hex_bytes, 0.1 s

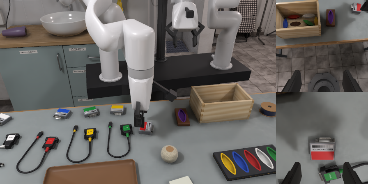R 4 454 590, 0 100 0, -15 0 -99, 68. L 185 319 888, 2 85 -53, -100 0 -2, 68. Camera 515, -1 53 85, 100 1 0

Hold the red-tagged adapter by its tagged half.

8007FF8438008008003C67FF8008008008008003C6
